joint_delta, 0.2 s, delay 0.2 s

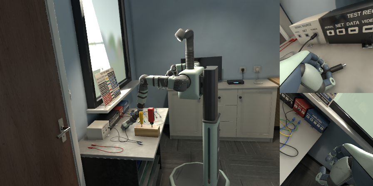R joints 138 81 40 106 47 -5 -72, 480 -382 193, -3 17 -99, 98 17 0, 9, tips 15 24 90, 14 55 92, 5 37 62, -8 34 56. L joints 99 -4 1 91 27 32 81, 572 253 -1, 44 -24 -86, -49 -87 -1, 0, tips 14 -29 90, 16 -46 92, 5 -36 62, -8 -34 56. Torso joints 735. Base. Camera -387 1612 739, 48 -84 -25, -88 -47 -8

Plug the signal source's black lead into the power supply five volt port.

R499498500499499500501500t500500500i500500500m500500500r500500500 L494501499494499500499500t501494498i502506497m500500498r500500498 B500500500
